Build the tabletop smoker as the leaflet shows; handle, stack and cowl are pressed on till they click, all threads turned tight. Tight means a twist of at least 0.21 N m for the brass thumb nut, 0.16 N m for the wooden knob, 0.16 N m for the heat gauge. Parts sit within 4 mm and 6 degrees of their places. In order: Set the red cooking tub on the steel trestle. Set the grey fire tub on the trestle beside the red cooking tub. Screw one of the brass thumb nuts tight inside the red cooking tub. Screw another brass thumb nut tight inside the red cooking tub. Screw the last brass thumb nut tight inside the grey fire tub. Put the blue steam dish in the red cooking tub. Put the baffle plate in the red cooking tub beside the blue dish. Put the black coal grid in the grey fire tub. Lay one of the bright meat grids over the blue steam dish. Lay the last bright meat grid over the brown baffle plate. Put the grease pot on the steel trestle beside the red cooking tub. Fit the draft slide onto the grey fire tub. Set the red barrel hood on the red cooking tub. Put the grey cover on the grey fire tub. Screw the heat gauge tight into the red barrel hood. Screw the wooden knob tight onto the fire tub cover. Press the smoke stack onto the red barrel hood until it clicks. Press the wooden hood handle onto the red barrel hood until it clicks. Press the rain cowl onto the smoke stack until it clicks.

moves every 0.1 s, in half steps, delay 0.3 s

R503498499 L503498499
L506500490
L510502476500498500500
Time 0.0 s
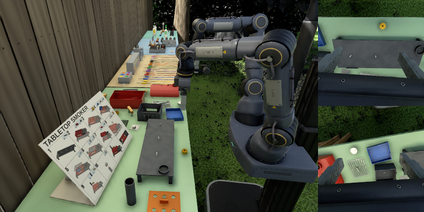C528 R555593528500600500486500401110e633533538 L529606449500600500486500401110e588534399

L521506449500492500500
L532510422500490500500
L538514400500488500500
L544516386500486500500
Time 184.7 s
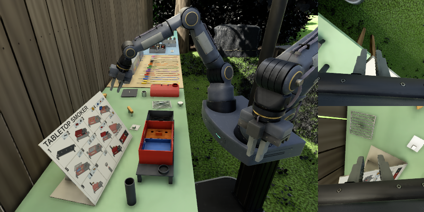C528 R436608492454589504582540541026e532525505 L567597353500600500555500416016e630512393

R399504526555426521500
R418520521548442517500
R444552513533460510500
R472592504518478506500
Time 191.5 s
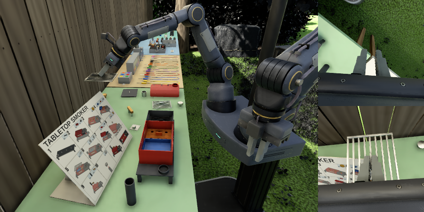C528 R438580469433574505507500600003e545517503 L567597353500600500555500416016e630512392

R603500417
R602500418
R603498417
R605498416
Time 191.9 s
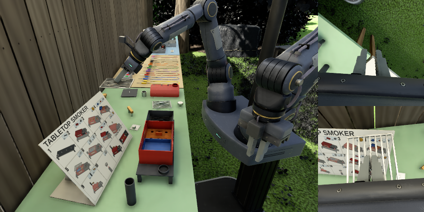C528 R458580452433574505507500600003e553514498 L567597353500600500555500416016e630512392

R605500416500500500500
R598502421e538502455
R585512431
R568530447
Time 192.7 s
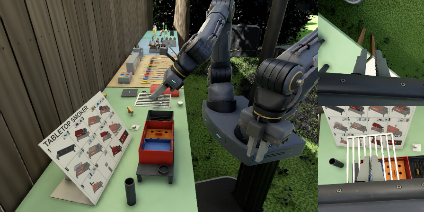C528 R497588419433574505508500600003e569514480 L567597353500600500555500416016e630512392

R502622504
R502610504e503544428
R502582504
R502550504
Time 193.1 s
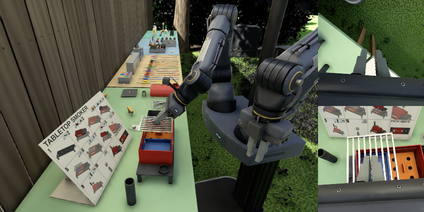C528 R498613418433574506508500600003e567519470 L567597353500600500555500416016e630512392

R501520503
R501504503
hold
hold
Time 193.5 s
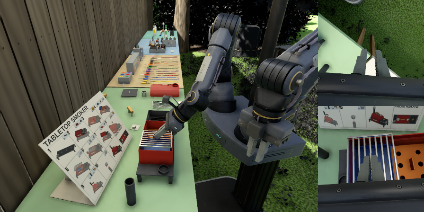C528 R498629418433574505508500600003e568526458 L567597353500600500555500416016e630512392

hold
hold
hold
R502498504
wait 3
R502500504500500493500
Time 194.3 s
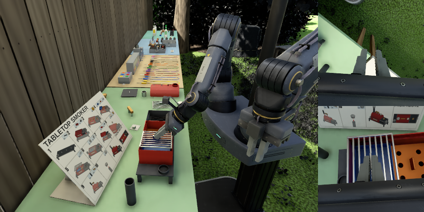C528 R498629418433574505508500600003e568527457 L567597353500600500555500416016e630512392

R502504504498500487500
R502508504498500487500
R502512504499500490500
R498512503500500493500
R496510502498500499500
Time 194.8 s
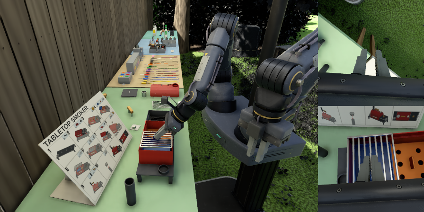C528 R498630419438578505508500600003e563526460 L567597353500600500555500416016e630512392

R498512503500500507500
R502514501502500513500
R503514499502500513500
R503512499500500512500
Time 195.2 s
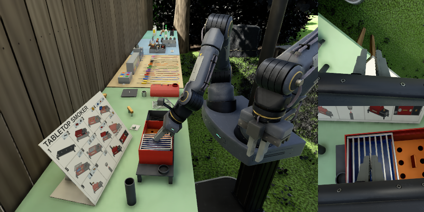C528 R497633419440580504508500600003e562527458 L567597353500600500555500416016e630512392

hold
hold
hold
R501502503500500500512
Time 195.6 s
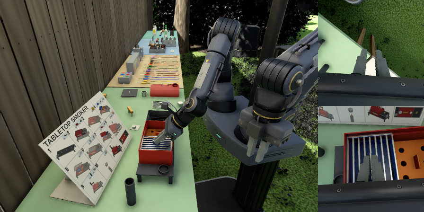C528 R498636418434575505508500600003e568530453 L567597353500600500555500417016e630512392

hold
hold
hold
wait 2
R501488503
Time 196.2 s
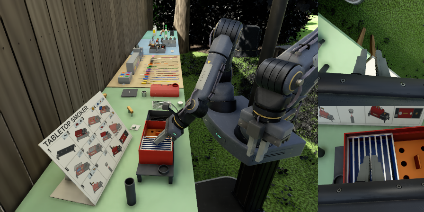C528 R498636418433574505508500600004e568531453 L567597353500600500555500416016e630512392

R502472504
R504456521492508498511
R507444548480522495500
R510452582467540490500
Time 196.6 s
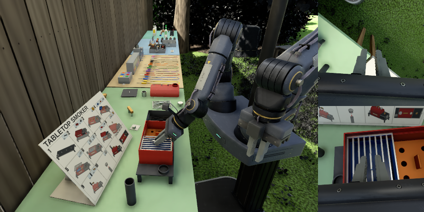C528 R498635418433574505508500600015e568529454 L567597353500600500555500416016e630512392

R513478612457554486500
R512500630451564485500
R514510634452568483500
R514512634455570483500e500472572
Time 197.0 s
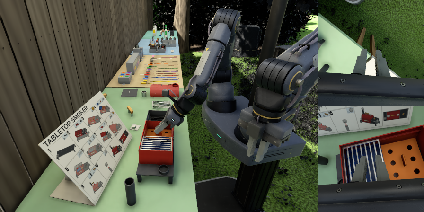C528 R499625431438579505529517594026e569518470 L567597353500600500555500416016e630512392

R513514635456572484500e494478573
R512516633461572484500
R512518637464574483500
R509518631468572483500
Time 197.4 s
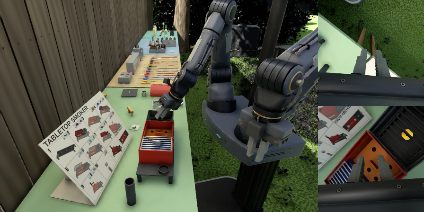C528 R502627456449586504568537563026e569513482 L567597353500600500555500416016e630512392

R510520633471574483500
R508522632473574482500
R507522630475572483500
R504522630480572483500
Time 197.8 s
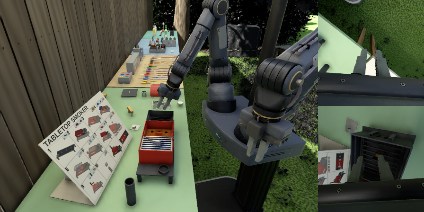C528 R504631488464593503593536498026e563510506 L567597353500600500555500416016e630512392

R503526632482574483500
R502528631485574482500
R502526631487574483500
R502528634490576482500
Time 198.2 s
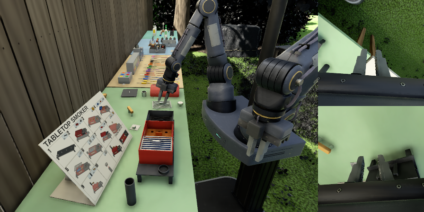C528 R505636513476597502584522450026e559512521 L567597353500600500555500416016e630512392

R503532632492576482500
R503544618496568484500
R502564587497550489500
R502566552500532493500
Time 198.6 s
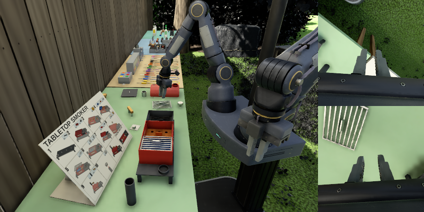C528 R506642541490599501545505411026e552517530 L567597353500600500555500416016e630512392

R504554525
R503532506
R502514501502500501500
hold
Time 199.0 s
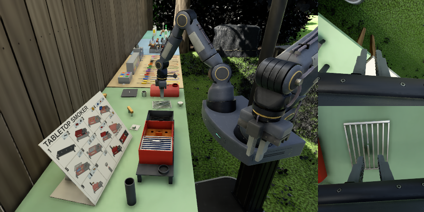C528 R506654561500600499507499400026e537528537 L567597354500600500555500416016e630512392

hold
hold
hold
hold
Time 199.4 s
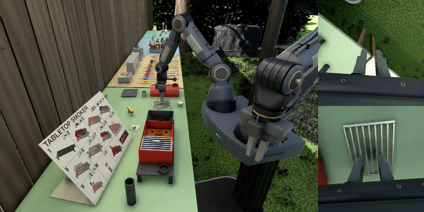C528 R506659562500600500506500400026e533531538 L567597354500600500555500416016e630512392

R501498498
hold
R503500499
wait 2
R503514499
R503530499
R503536499498500499500
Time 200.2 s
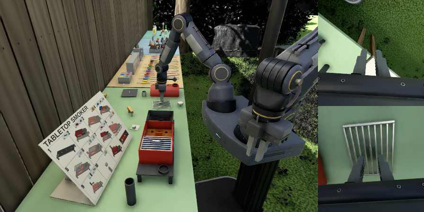C528 R506659561500600500506500400026e533531538 L567597354500600500555500416016e630512392

R502530501
R503518499
R503506499
hold
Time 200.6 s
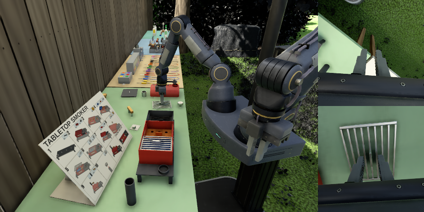C528 R506664561500600500506500400026e530534540 L567597354500600500555500416016e630512392

R502498501500500500474
hold
hold
hold
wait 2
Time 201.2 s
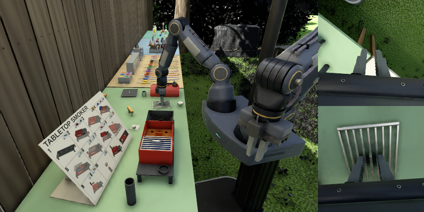C528 R506667562500600500506499400026e529536541 L567597354500600500555500416016e630512392

hold
hold
R501496498
R501488498
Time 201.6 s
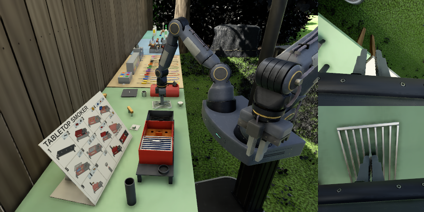C528 R506667562500600500506500400003e529536541 L567597354500600500555500416016e630512392

R503476499e510482487
R503456499e521470480
R503442499e531462479
R502450501
R502466501
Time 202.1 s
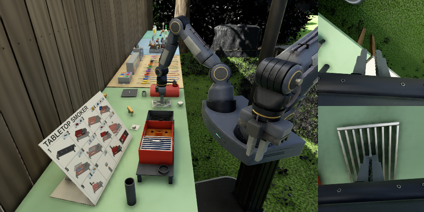C528 R506663561500600500506500400003e530534539 L567597354500600500555500416016e630512392

R502484501
hold
hold
R500490484
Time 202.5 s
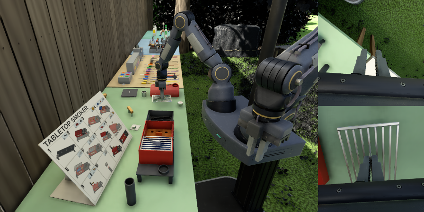C528 R506654561500600500506500400003e536528536 L567597354500600500555500416016e630512392

R499480462
R499464430502502501500
R499452400500504500500
R499446383500504500500
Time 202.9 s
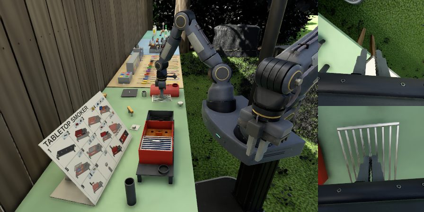C528 R506653559500600500506500400003e536527535 L567597354500600500555500416016e630512392

R498444378500504500500
R497446375499504502500
R496448372497504501500e545474443
R497452371498504499500e536482442
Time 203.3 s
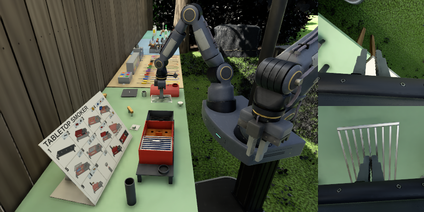C528 R505643537500600500503500400003e543519524 L567597353500600500555500416016e630512392

R496458370500504500500
R496464365500504500500
R498470366498504499500
R498478366497504501500
